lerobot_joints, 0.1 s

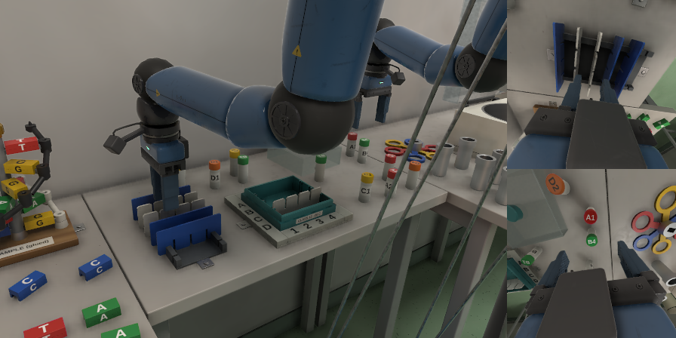R joints 14 8 92 0 -100 -14, 477 -313 124, 0 0 -100, 0 -100 0, 94. L joints 12 0 93 0 -93 -102, 427 289 77, 0 0 -100, -100 0 0, 38. Torso joints 819. Base. Camera -217 525 452, 75 -51 -42, -55 -84 3
{"right_j1.pos": 13.8, "right_j2.pos": 8.4, "right_j3.pos": 91.5, "right_j4.pos": 0.0, "right_j5.pos": -100.0, "right_j6.pos": -13.8, "right_grip.pos": 100, "left_j1.pos": 12.0, "left_j2.pos": -0.1, "left_j3.pos": 93.2, "left_j4.pos": 0.2, "left_j5.pos": -93.2, "left_j6.pos": -102.0, "left_grip.pos": 40, "t1.pos": 818.6, "forward.pos": 0.0, "left.pos": 0.0, "turn_left.pos": 0.0}

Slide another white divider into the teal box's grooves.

{"right_j1.pos": 13.8, "right_j2.pos": 8.4, "right_j3.pos": 91.5, "right_j4.pos": 0.0, "right_j5.pos": -100.0, "right_j6.pos": -13.8, "right_grip.pos": 100, "left_j1.pos": 11.9, "left_j2.pos": -0.1, "left_j3.pos": 92.3, "left_j4.pos": 0.2, "left_j5.pos": -92.3, "left_j6.pos": -102.2, "left_grip.pos": 40, "t1.pos": 818.6, "forward.pos": -0.1, "left.pos": 0.1, "turn_left.pos": 0.0}
